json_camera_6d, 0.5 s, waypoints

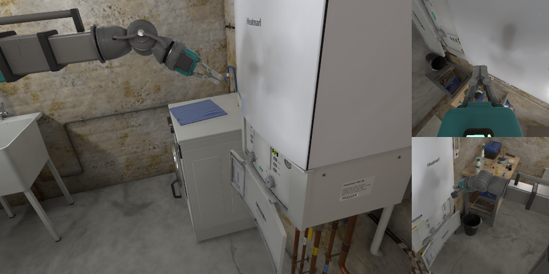R 27 -144 611, 88 44 18, 47 -83 -31, 0. Camera 1504, -10 -87 -48
{"arm": {"position": [0.027, -0.144, 0.611], "rotation": [-0.014, -0.359, 0.933, 0.472, -0.825, -0.310], "gripper": 0.000}}

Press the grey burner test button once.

{"arm": {"position": [0.033, -0.237, 0.687], "rotation": [-0.146, -0.457, 0.877, 0.228, -0.879, -0.419], "gripper": 0.000}}
